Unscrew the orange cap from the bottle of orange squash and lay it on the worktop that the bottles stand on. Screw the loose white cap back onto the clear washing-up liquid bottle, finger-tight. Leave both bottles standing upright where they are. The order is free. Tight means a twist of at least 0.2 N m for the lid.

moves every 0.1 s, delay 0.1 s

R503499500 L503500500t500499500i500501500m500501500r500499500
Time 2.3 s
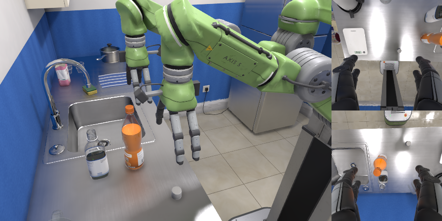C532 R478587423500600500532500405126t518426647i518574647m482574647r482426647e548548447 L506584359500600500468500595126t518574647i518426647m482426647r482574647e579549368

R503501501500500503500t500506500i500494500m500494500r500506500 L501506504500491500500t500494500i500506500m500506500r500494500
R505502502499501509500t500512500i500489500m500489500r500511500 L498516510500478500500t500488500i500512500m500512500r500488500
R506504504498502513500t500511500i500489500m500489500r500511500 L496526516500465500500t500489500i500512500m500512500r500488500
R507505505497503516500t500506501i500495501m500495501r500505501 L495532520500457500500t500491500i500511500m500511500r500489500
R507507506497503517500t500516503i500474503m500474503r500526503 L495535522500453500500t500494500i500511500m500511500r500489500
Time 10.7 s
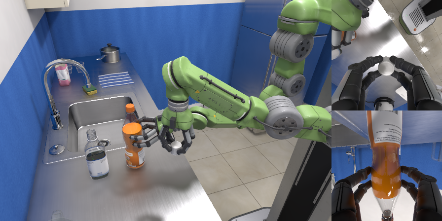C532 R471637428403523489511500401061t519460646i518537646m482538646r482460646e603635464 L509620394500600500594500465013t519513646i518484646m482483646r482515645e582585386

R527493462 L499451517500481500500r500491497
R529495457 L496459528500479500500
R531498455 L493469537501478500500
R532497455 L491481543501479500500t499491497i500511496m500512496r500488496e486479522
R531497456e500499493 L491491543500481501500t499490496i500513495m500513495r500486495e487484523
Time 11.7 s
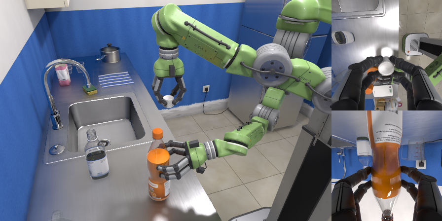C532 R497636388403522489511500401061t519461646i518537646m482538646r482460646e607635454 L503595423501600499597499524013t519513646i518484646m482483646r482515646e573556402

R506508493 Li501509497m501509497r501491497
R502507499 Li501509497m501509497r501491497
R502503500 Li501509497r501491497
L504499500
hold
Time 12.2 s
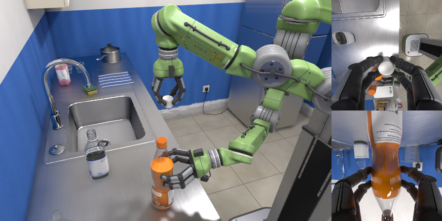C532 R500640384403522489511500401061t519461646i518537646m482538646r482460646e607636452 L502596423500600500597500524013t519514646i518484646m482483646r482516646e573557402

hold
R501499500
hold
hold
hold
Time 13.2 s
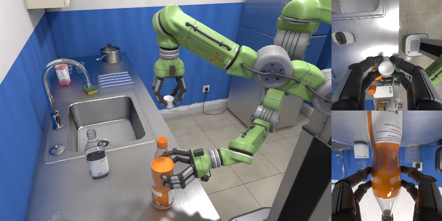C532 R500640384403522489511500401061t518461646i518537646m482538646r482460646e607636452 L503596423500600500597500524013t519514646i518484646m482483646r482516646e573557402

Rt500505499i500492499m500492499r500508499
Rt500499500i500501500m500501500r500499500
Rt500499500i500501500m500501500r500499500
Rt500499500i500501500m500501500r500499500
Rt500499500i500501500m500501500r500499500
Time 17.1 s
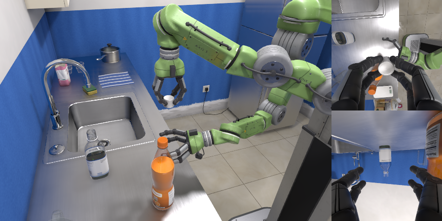C532 R497647420403522494506499400104t518440646i518560646m482560646r482440647e619639470 L503596423500600500597500524013t518513646i518484646m482483646r482516646e573557402

R448504496501501500500
R447503494
R447503494500501500500
R450503494
R454502493500501500500
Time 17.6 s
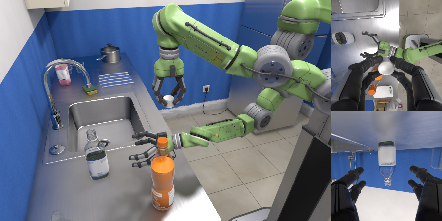C532 R468650419403522496504500400104t518440646i518560646m482560646r482440647e598637459 L503596423500600500597500524013t518513646i518484646m482483646r482516646e573557402

R462502495
R471501496
R485500498
R496498498
hold
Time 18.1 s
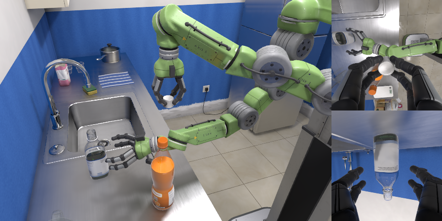C532 R450652418402522497503500400104t518440646i518560646m482560646r482440647e581631453 L503596423500600500597500524013t518513646i518484646m482483646r482516646e574557402

hold
hold
hold
R501499498
hold
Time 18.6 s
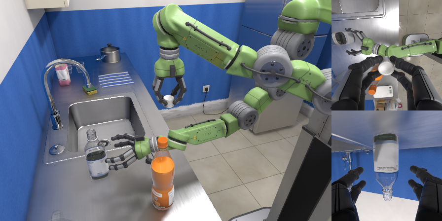C532 R450652418403522497503500400104t518440646i518560646m482560646r482440647e581631452 L503596423500600500597500524013t518513646i518484646m482483646r482516646e574557402

hold
hold
R490500499t500507500i500494500m500494500r500505500
R478502498
R472502498i500494500m500494500r500505500
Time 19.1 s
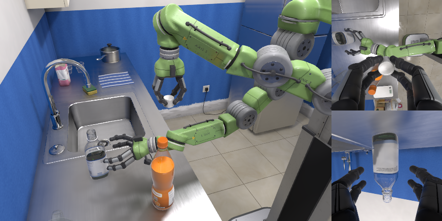C532 R447652417402522497503500400098t518443646i518558646m482558646r482442647e579630452 L503595423500600500597500524013t518513646i518484646m482483646r482516646e574557402

R475503499i500494500m500494500r500505500
R480502499i500494500m500494500r500505500
R486501499i500494500m500494500r500505500
R493499500t500502500i500494500m500494500r500505500
Rt500504500i500494500m500494500r500505500 L504499499
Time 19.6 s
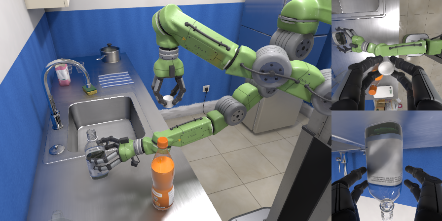C532 R435654417402522497503500400086t518447646i518549646m482549646r482449646e567622448 L503596423500600500597500524013t518513646i518484646m482483646r482516646e574557402

Ri500494500m500494500r500505500
Rt500504500i500494500m500495500r500505500
Rt500504500i500494500m500499500r500505500
Rt500504500i500500501r500501500
R502498500t500504501i500492500m500492500r500507500
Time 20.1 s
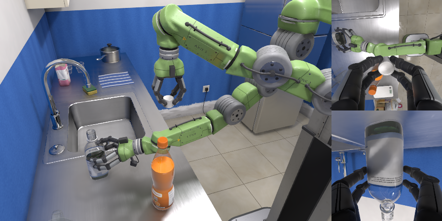C532 R435654417403522497503500400075t518452646i518543646m482546646r482454646e566621448 L503596423500600500597500524013t518513646i518484646m482483646r482516646e574557402

Rt500512500i500480497m500478498r500520498
Rt500520498i500467493m500467494r500531495
Rt500522497i500467492m500466493r500533494
Ri500469493m500468493
hold
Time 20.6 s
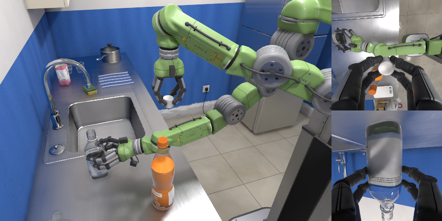C532 R435654417403522497503500400066t518456646i518538646m482541646r482458646e566621448 L503596423500600500597500524013t518513646i518484646m482483646r482516646e574557402

Rr500529494
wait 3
R502498500
R503497501
hold
hold
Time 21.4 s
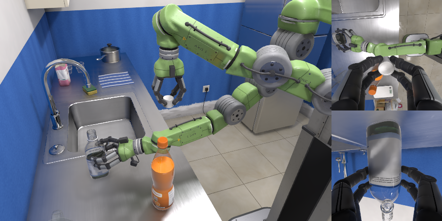C532 R435654417403522497503500400064t518458646i518537646m482540646r482460646e566621448 L503596423500600500597500524013t518513646i518484646m482483646r482516646e574557402

hold
R506491500
R512485501
R522485501
R533491503
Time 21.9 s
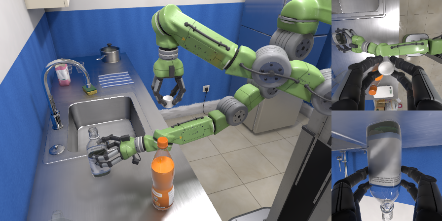C532 R438651418403523497503500400064t519458646i518537646m482540646r482460646e569623449 L502596423500600500597500524013t518513646i518484646m482483646r482516646e574557402

R543495503
R548495504
R553497505
R556498505
R557498505
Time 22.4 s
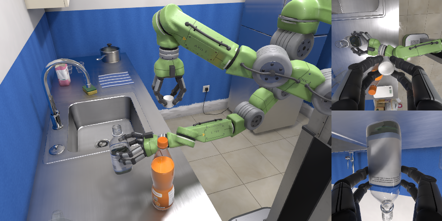C532 R461650420403523497503500400064t519458646i518537646m482539646r482460646e589633456 L503596423500600500597500524013t518513646i518484646m482483646r482516646e574557402

R556497504
R556498505
R555498505 L503501499
R550498504 L503508499
R544498503 L503517499
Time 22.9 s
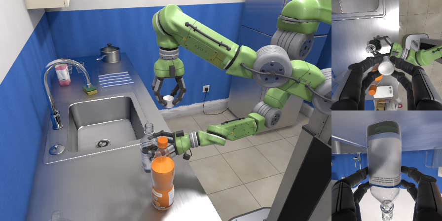C532 R490650422403523497503500400064t519458646i518537646m482539646r482460646e613639466 L503596423500600500597500524013t518513646i518484646m482483646r482516646e573557402

R537500503 L503525499
R530501502 L502531498
R520505501 L502532498
R511508500 L502529499
R504506499 L503522499
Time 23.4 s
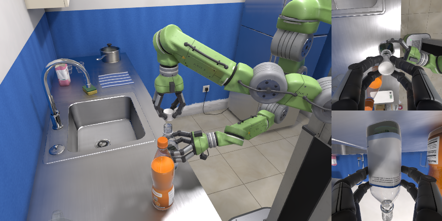C532 R505652424403523497503500400064t519458646i518537646m482539646r482460646e625640475 L503612423500600500597500524013t518513646i518484646m482483646r482516646e574572402

R502503499 L503516499
L503508499
hold
hold
hold
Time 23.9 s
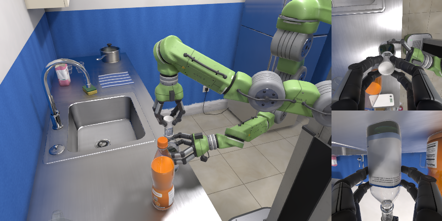C532 R505653423403522497503500400064t519458646i518537646m482539646r482460646e625640475 L503617423500600500597500524013t518513646i518484646m482483646r482516646e574576401

hold
R501499499
R501500499
hold
hold
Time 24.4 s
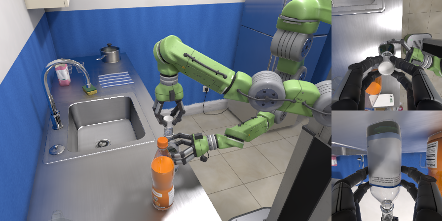C532 R505654423403522497503500400064t519458646i518537646m482539646r482460646e625640475 L503617423500600500597500524013t518513646i518484646m482483646r482516646e574576401

L503501501
L504503502
L503508501
L502511499i501508497m501509497r501491496
L502513499
R501499499 L503515499
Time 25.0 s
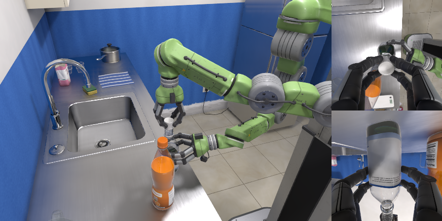C532 R505654423403522497503500400064t519458646i518537646m482539646r482460646e625640475 L503621424500600500597500524013t518513646i518484646m482483646r482515646e575580402

L502514499
L502511499
L502505499
hold
Lt500492496i501510497m501511496r501490497
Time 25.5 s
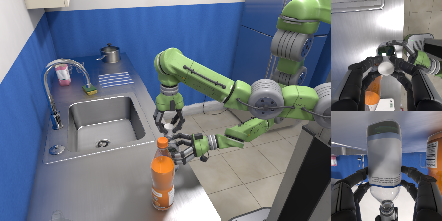C532 R505654423403522497503500400064t519458646i518537646m482539646r482460646e625640475 L503626424500600500597500524013t518513646i518484646m482483646r482515645e575583402

Lt500491496i501511496m501512496r501489496
L502500499500503500500t500493497i501509497m501510497r501491497
L502500499500522500500t499492497i501510497m501511497r501491497
L502500499500543500500t499493497i501509497m501510497r501491497
L502500499500554500500t499492496i501511496m501511496r501490496
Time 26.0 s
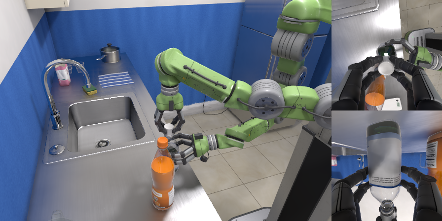C532 R505654423403522497503500400063t519458646i518537646m482539646r482460646e625640475 L504626424500600500600500503013t519513646i518484646m482483646r482515646e575583401

Re499501499 L501500499500556500500t499491496i501513495m501513495r501488495e502490499
L501500499500556500500t499490495i501514494m501515494r501486494
L501500499500556500500i501514495m501514495r501486495
L502500499500556500500t499490496i501513495m501514495r501487495
L502500499500556500500i501513495m501514494r501487495
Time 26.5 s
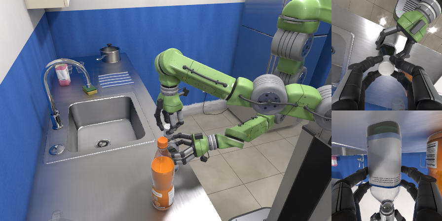C532 R505654423403522497503500400063t519458646i518537646m482539646r482460646e625641475 L503626424500600500556500417012t519513645i518484646m482483646r482515645e576579401

Re499501499 L501500499500556500500e501487499
L501500499500556500500e500491499
L501500499500556500500i501513495m501514495r501487495
L501500500500556500500e499499500
L501500500500556500500e498502500
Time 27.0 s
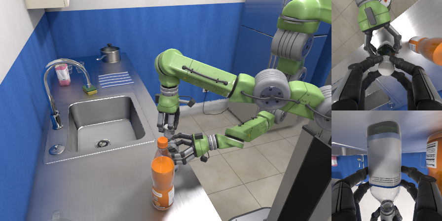C532 R505654423403522497503500400063t519458646i518537646m482539646r482460646e625641475 L503627423500600500459500409012t519513646i518484646m482484645r482515645e577574401

L501500500500556500500
Re499499499 L501500500500556500500e499500500
L501500500500556500500
L501500500500556501500e500502500
L502500500501556500500e500503500
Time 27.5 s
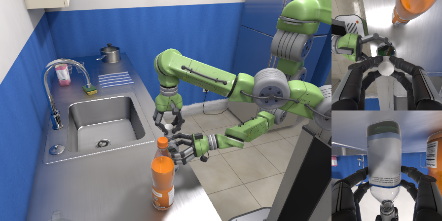C532 R505654423403522497503500400063t519458646i518537646m482539646r482460646e625641475 L503627424500600500401500486012t519513646i518484646m482484645r482515645e576574401

L502500500500556500500
Re499499499 L502500500500556500500i501513495m501514495r501487495e499501500
L502500501500556500500i501513495m501514495r501487495
Re499498499 L502500500501556500500i501513495m501514495r501487495e500503500
L503499500501556500500i501513495m501514495r501487495e500504500
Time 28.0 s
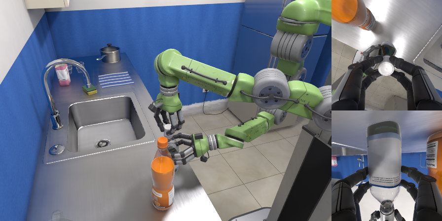C532 R505654423403522497503500400063t519458646i518537646m482539646r482460646e625642475 L503627424500600500435501576012t519513646i518484646m482484646r482515645e576574401

L503499500500554501500i501513495m501514495r501487495
L502499500500545501500i501514495m501513495r501487495
Re500499499 L502499499500533500500i501514495m501512495r501487495e499499500
L502499499500518500500i501515495m501512495r501487495
L502499500500507500500
